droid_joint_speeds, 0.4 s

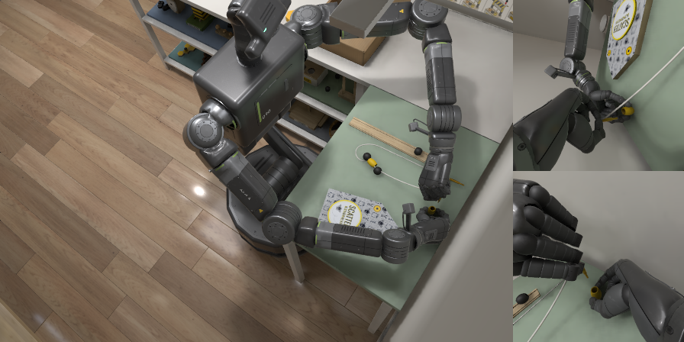R joints 60 6 -43 52 85 -57 3, 600 77 23, -38 66 -65, 87 50 0, 8, tips 15 30 124, 15 62 125, 6 43 67, -10 41 60, -21 40 54. L joints 98 42 -101 93 95 -29 -57, 601 94 100, 61 -4 -79, 5 100 -1, 0, tips 18 -40 107, 19 -52 108, 6 -45 63, -10 -43 56, -22 -42 51. Torso joints 232. Base. Camera 674 -471 1283, -40 23 -89, 73 66 -16

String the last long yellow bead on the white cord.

[0.00, 0.00, 0.00, 0.00, 0.00, 0.00, 0.00, 1.00, 0.000, 0.000, 0.000, 0.000, 0.000, 0.000, 0.000, 0.000, 0.000, 0.000, 0.000, 0.000, 0.000, 0.000, 0.000, -0.02, -0.06, -0.04, 0.01, -0.13, 0.06, 0.14, 1.00, 0.000, 0.000, 0.000, 0.000, 0.000, 0.000, 0.000, 0.000, 0.000, 0.000, 0.000, 0.000, 0.000, 0.000, 0.000, 0.000, 0.000, 0.000, 0.000]
